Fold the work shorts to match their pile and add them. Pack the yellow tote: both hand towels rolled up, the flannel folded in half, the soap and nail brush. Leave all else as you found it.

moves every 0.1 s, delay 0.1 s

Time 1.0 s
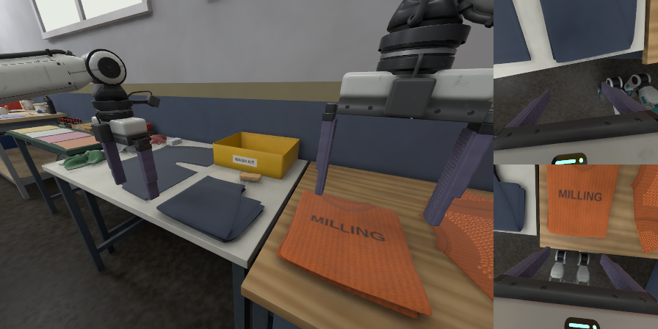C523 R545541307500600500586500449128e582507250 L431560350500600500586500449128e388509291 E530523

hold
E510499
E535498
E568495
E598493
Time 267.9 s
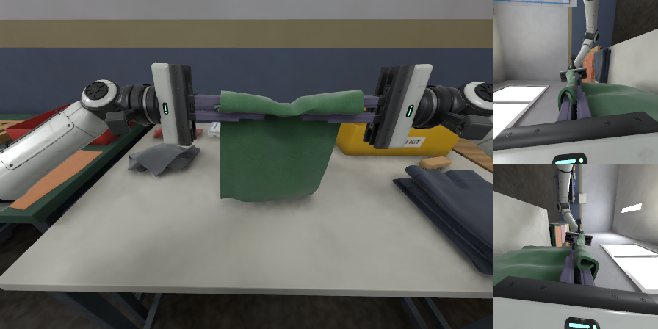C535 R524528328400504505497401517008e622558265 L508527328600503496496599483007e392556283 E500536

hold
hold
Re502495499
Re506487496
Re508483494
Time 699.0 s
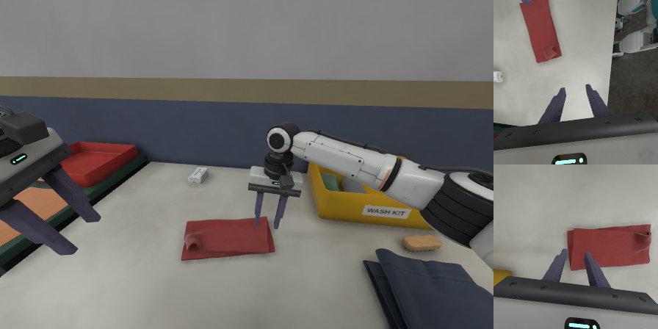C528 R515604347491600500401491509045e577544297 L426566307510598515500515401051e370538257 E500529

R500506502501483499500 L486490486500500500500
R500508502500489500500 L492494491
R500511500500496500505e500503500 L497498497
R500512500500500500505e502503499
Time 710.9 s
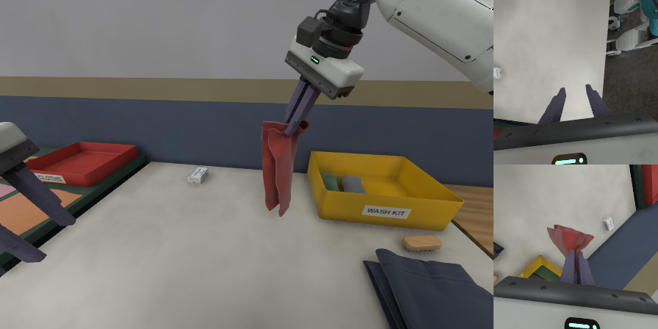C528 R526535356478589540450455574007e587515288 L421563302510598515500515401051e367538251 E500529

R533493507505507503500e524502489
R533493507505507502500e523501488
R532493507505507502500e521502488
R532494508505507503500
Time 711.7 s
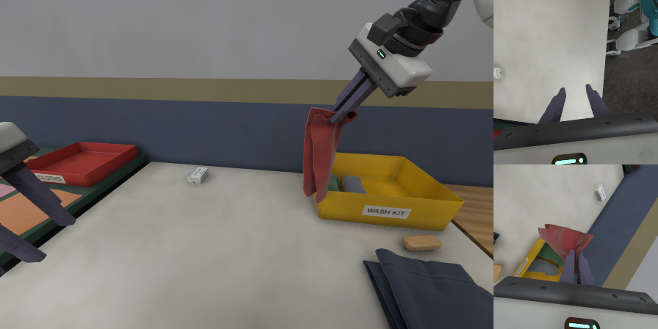C528 R555529362481580557470440574007e606519278 L421563302510598515500515401051e367538251 E500529

R532493507505507503500
R533493507505508503500
R533493507505508502500
R533493507505507502500
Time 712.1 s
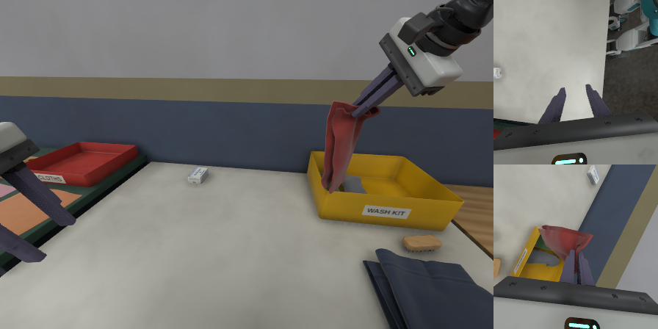C528 R569526365485575564480434572007e613521274 L421563302510598515500515401051e367538251 E500529

R533493507505507503500e512503488
R531493506505507503500e511502488
R519495504
hold
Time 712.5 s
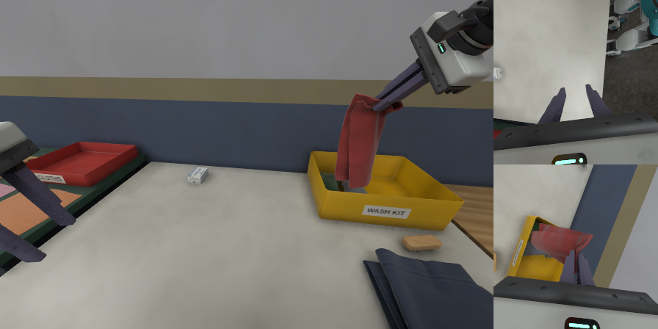C528 R583523368489570571489428569007e618523269 L421563302510598515500515401051e367538251 E500529

hold
hold
hold
hold
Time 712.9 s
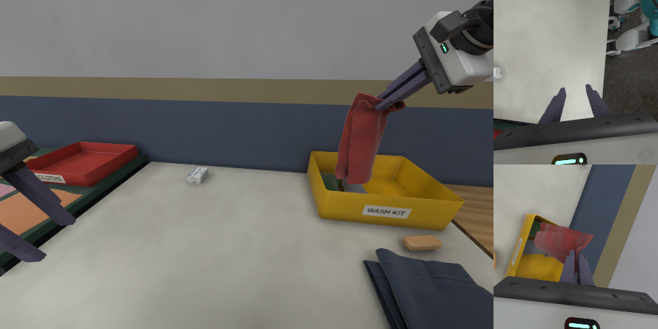C528 R583523368489570571489428569007e618523268 L421563302510598515500515401051e367538251 E500529

R500500500
hold
R502500499 B500500501
R502500499500501500500 L499500499 B500500502
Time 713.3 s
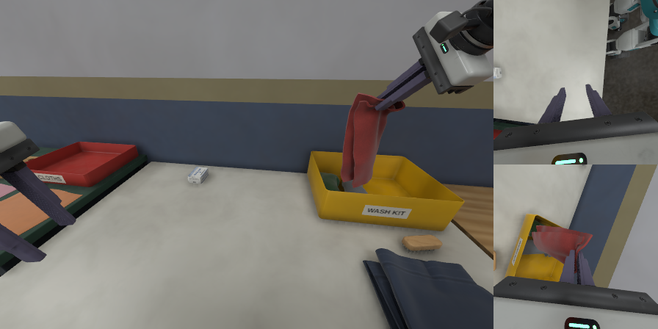C528 R583523368489570571489428569007e618523268 L421563302510598515500515401051e367538251 E500529

R502500499 B500500504
R502499499 L498500498 B500500505
R504500498 L498500498500499500500 B500500507
R505500497501501501500 L498500498 B500500508
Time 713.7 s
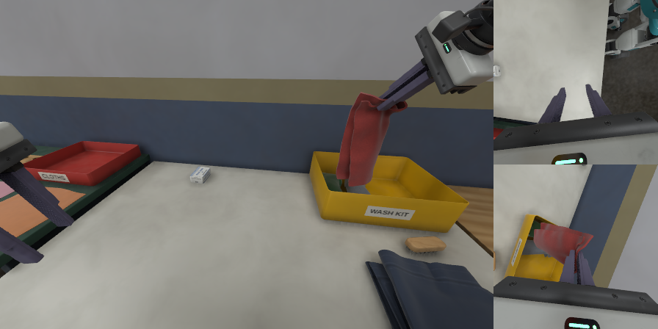C528 R584523368490570571490429569007e618523268 L421563301510598515500515401051e367538251 E500529

R507500496501502500500 L498500498 B500500509
R509499495500502500500 L498500498 B500500510
R510499494500502500500 L498500499500499500500 B500500512
R511500494500502500500 L498500499 B500500513
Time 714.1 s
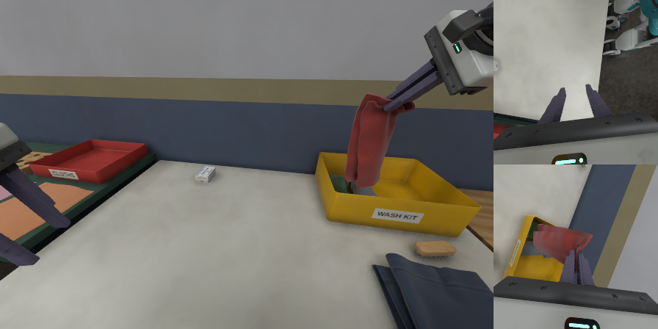C528 R588523366491570571491428569007e620524266 L420563300510598515501515401051e366538250 E500529

R512500493500502500500 L498500498 B500500514
R513500492500503500500 L498500498 B500500515
R514500491500503500500 L498500498500499500500 B500500517
R516500491500503500500 B500500518
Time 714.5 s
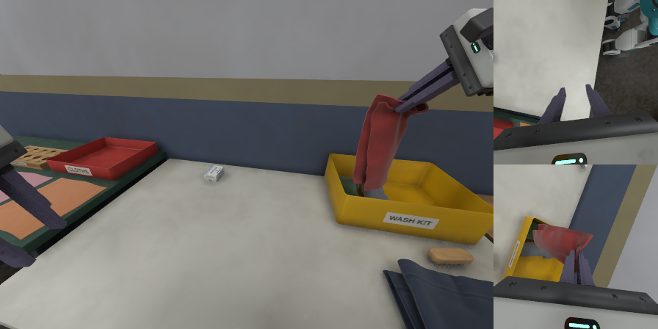C528 R593523362494570572494428569007e623525262 L419563300510598515502515401051e366538249 E500529

R517500490500503500500 L499500499 B500500518
R519500488500504500500 L499500499 B500500519
R519499487500504500500 L498500499 B500500520
R519499487500504500500 L498500499500499500500 B500500521
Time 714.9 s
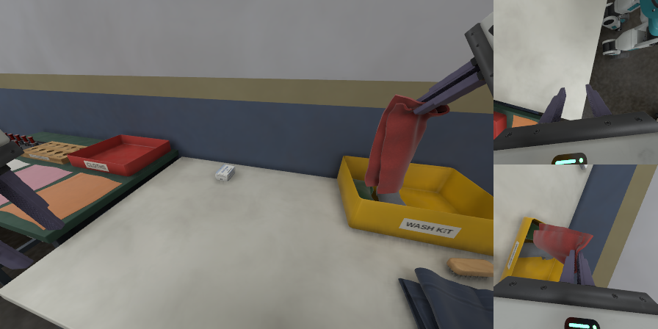C528 R601523357498570572497428570007e626526258 L419563299510598515503515401051e366538248 E500529

R520500486500504500500 L499500499 B500500522
R521500485500504500500 L499500499 B500500522
R522500484500504501500 L499500499 B500500523
R521500483500505500500 L499500499 B500500523
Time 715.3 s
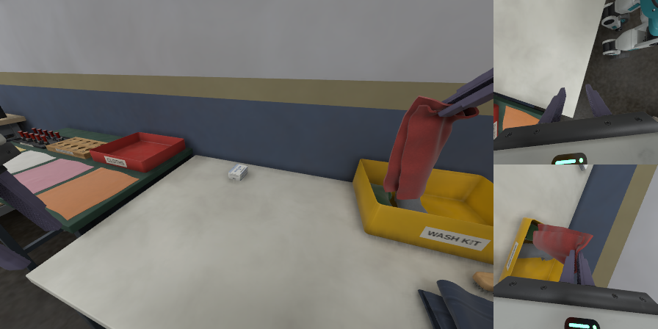C528 R610523351502570572502428570007e629528252 L418563299510598515503515401051e366538248 E500529

R521500482500505500500 L499500499 B500500524
R522499482500505500500e507502483 B500500524
R522500481500505500500 L500500499 B500500524
R522500480500505500500 B500500524
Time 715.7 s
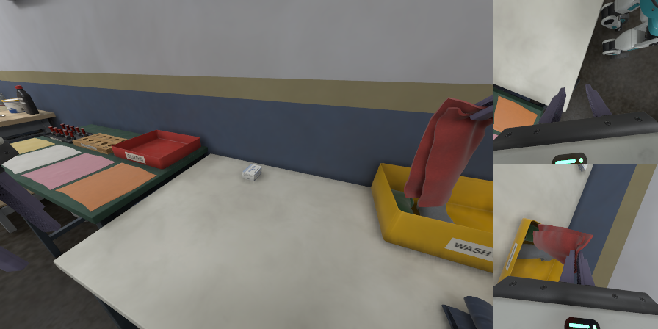C528 R619523343507570572507428569007e632530245 L418563299510598515503515401051e366539247 E500529

R522500480500505500500 B500500525
R522500480500505500500 L499500500500499500500 B500500525
R521500479500505500500 B500500525
R521500478500505500500 B500500524
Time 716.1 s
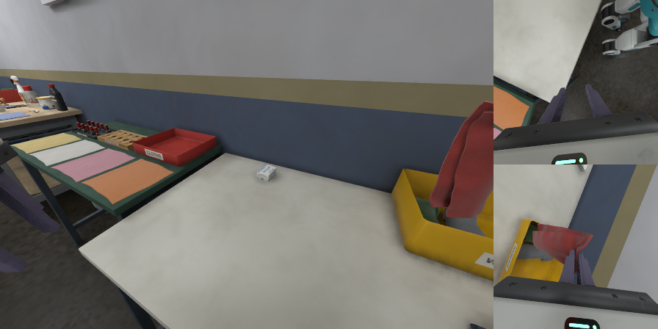C528 R629523334512569571512428568007e635532238 L418563298510598516504515401051e365539247 E500529

R521500477500505500500 B500500524
R520500477500505500500 B500500524
R519500477500504500500 L501500500 B500500524
R519500478499504500500 B500500523
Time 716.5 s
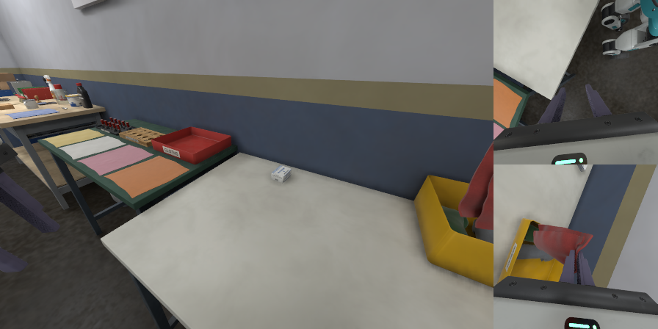C528 R637523324518569570517428567007e636535231 L418563298510598516504515401051e365539247 E500529

R519500477499505500500 L501500501 B500500523
R518500477500505500500 L501500501500501500500 B500500522
R517500477500505500500 B500500521
R516500478500505500500 L501499501 B500500521
